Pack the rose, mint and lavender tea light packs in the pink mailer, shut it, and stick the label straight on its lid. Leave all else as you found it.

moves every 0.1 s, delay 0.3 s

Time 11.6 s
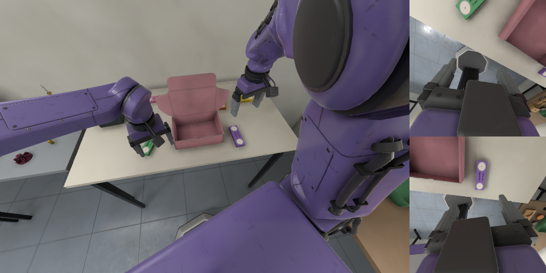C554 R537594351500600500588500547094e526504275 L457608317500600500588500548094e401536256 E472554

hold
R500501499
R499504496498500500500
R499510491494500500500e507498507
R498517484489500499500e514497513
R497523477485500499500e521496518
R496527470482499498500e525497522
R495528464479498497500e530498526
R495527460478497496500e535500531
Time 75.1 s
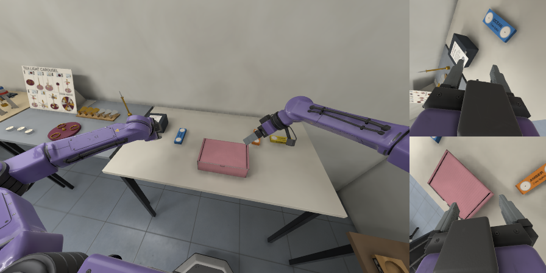C543 R552612365454586524573520565094e606549274 L437617386498568573522572434064e379573287 E511544

L474499519507510506500
L485499511504506504500
L494499505502503502500
hold
hold
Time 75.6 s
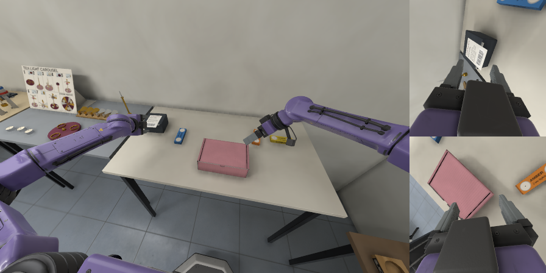C543 R552612365454586524573520565094e606549274 L421617398507559581497581441064e375575282 E511544

hold
hold
R500499500500500500460 L500505504
R500499500500500500460 L501510509
R501500500500500500460 L501516515
R500501500500500500460 L501519518
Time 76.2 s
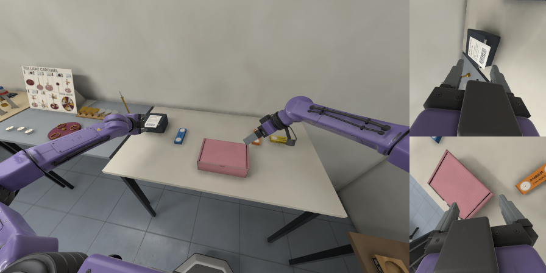C543 R552612365454586524573520565094e606549274 L419617400508557582494582443064e375575281 E511544

R500500500500500500460 L501519520
R500500500500500500479 L502516519
L502511516
Re500500500 L502509512e508506510
L500505507
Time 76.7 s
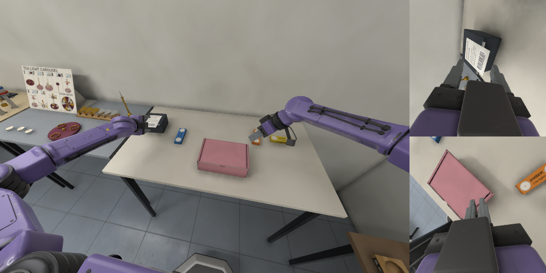C543 R552612365454586524573520565000e606549274 L419624407508557582494582443064e379575287 E511544

L500502503
hold
hold
L500500500500500500460
L500500500500500500460
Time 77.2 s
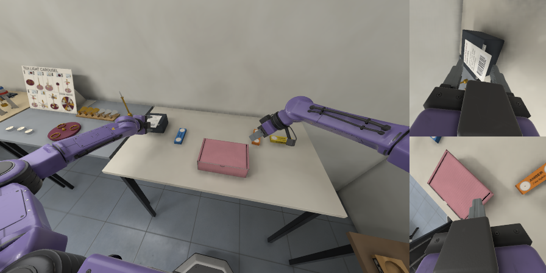C543 R552612365454586524573520565000e606549274 L420627411508557582494582443064e382577292 E511544

L500500500500500500460
L500499500500500500465
hold
L500500499
L500499499
L500493501
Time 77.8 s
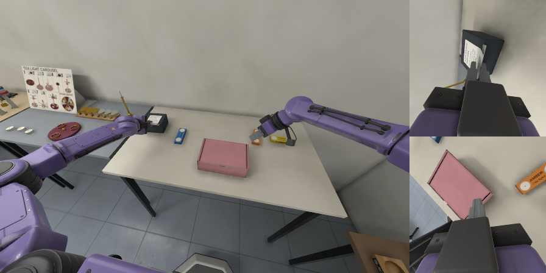C543 R552612365454586524573520565000e606549274 L420627411508557582494582443000e382577292 E511544

L500485502
L501475504
L501468505
L501459504
L502455500
